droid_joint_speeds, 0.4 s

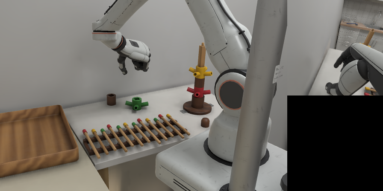R joints -5 31 98 -80 75 135, 693 -148 173, 39 -25 -89, -32 -94 12, 37, tips 22 26 176, 21 107 178, 9 62 106, -14 57 94, -30 56 85. Torso joints 539. Base. Camera -327 658 617, 70 -59 -40, -64 -77 2

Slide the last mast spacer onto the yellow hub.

[-0.17, 0.47, -0.56, 0.27, 0.09, 0.21, 0.73, 0.000, 0.000, 0.000, 0.000, 0.000, 0.000, 0.000, 0.000, 0.000, 0.000, 0.000, 0.000, 0.000, 0.000, 0.000, 0.000, 0.000, 0.000, 0.000]
